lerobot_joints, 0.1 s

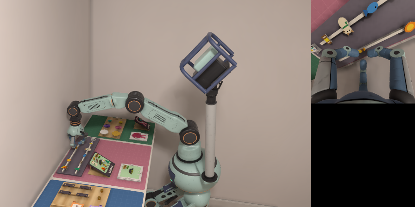R joints 11 47 52 2 71 -26, 624 -125 48, -1 0 -100, 97 26 -1, 22, tips 0 -19 133, 16 9 132, -16 10 132. Torso joints 164. Base. Camera 495 1226 1004, -22 -88 -43, -98 19 11
{"j1.pos": 11.1, "j2.pos": 46.5, "j3.pos": 52.1, "j4.pos": 2.1, "j5.pos": 70.8, "j6.pos": -26.3, "grip.pos": 15, "thumb_x.pos": 0.0, "thumb_y.pos": -18.9, "thumb_z.pos": 132.6, "index_x.pos": 16.4, "index_y.pos": 9.4, "index_z.pos": 132.1, "middle_x.pos": -16.2, "middle_y.pos": 9.7, "middle_z.pos": 132.1, "t1.pos": 164.4, "forward.pos": 0.0, "left.pos": 0.0, "turn_left.pos": 0.0}

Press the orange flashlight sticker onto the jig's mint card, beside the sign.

{"j1.pos": 11.1, "j2.pos": 47.9, "j3.pos": 51.1, "j4.pos": 2.3, "j5.pos": 70.7, "j6.pos": -26.4, "grip.pos": 16, "thumb_x.pos": 0.0, "thumb_y.pos": -18.9, "thumb_z.pos": 132.7, "index_x.pos": 16.7, "index_y.pos": 9.5, "index_z.pos": 132.3, "middle_x.pos": -16.4, "middle_y.pos": 9.9, "middle_z.pos": 132.3, "t1.pos": 164.5, "forward.pos": -0.1, "left.pos": -0.1, "turn_left.pos": 0.0}
